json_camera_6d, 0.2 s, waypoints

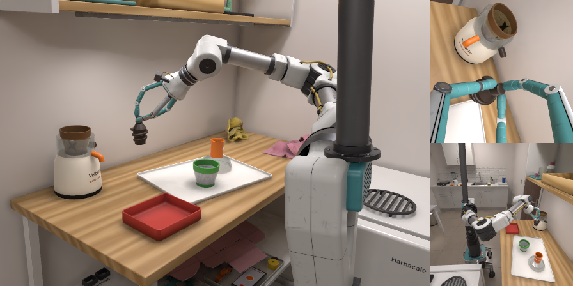R -235 -82 1212, -74 52 43, 0 -63 77, 14, tips 0 -15 199, 7 4 197, -14 8 199. Base. Camera 533, 6 -95 -30
{"arm": {"position": [-0.235, -0.082, 1.212], "rotation": [-0.674, -0.573, -0.467, 0.003, -0.634, 0.773], "gripper": 0.014, "thumb": [0.000, -0.015, 0.199], "index": [0.007, 0.004, 0.197], "middle": [-0.014, 0.008, 0.199]}, "base": [0.000, 0.000, 0.000]}

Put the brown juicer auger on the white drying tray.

{"arm": {"position": [-0.177, -0.020, 1.287], "rotation": [-0.753, -0.551, -0.361, 0.060, -0.602, 0.796], "gripper": 0.000, "thumb": [0.000, -0.005, 0.195], "index": [0.003, 0.001, 0.195], "middle": [0.000, -0.004, 0.193]}, "base": [0.000, 0.000, 0.000]}
